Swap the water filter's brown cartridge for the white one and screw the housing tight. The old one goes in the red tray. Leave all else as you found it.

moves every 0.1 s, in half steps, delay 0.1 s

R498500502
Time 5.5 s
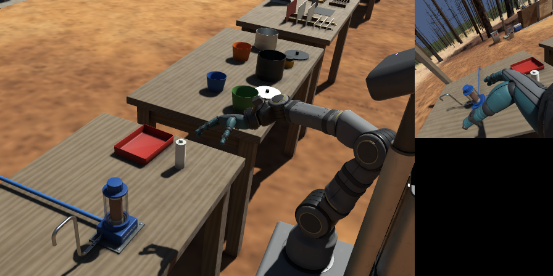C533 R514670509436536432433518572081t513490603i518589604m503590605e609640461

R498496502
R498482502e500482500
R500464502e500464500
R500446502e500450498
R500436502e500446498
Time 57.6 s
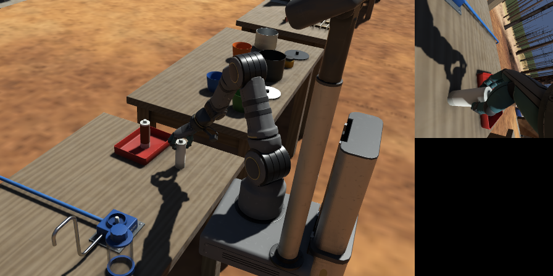C533 R492730583495595531401500483030t513518604i518560605m503561605e536625527

Rt503528491i500479494m500488497
Rt503524493i500482495m500490497
R496490494500498500500t502517496i500488497m501493498
R493468486500494500500t501513497i499491498m501495498
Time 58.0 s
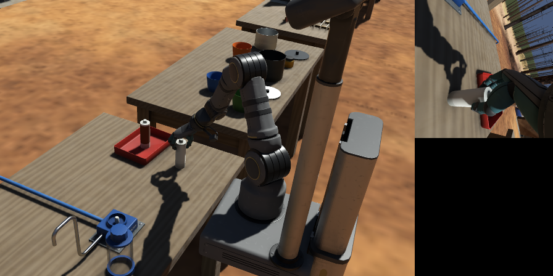C533 R492730583495595531401500483031t512517605i518560605m503560605e536625527

R482452463500488500500t501510498i500493499m501496499
R468444432500478500500t500508499i500494499m500497499
R453450403500470500500t500510498i500493498m500496499
R444460385500464500500t501516496i499489497m500494498
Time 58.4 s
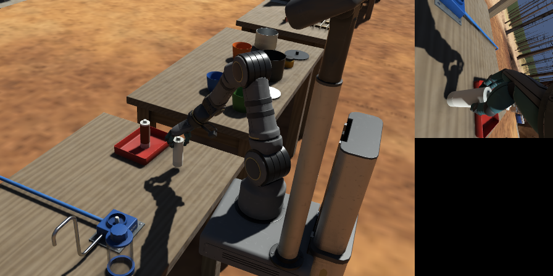C533 R488723576492595531403500476032t513515605i518560606m503560605e538622522

R441468378500462500500t501520495i499488497m500493498
R439472376498460500500t502524493i499485496m500492497
R439474376498460500500t502527492i499483495m501491497
R441474374498460500500
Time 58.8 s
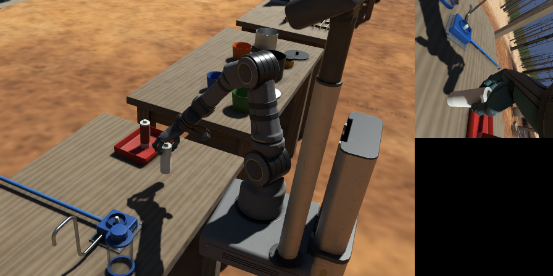C533 R479717556486595529410500456031t513516604i518560605m503560605e541618512

R441474374500460500500t502526493
R441474374500460500500t502524493i499484495
R439474376500460500500t502523494i499485496m500492497
R439474376498460500500t502520495i499487497m500493498
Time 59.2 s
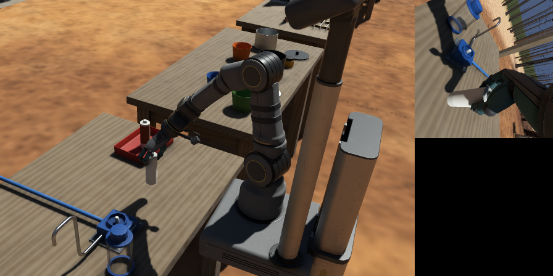C533 R469713535480595525423500437031t513516604i518559605m504560605e543617506

R439474376498460500500t501518496i499488497
R441474376500460500500t501517496i499489497m500494498
R441476376500460500500t501516497
R439476376500460500500t501515497i500490498
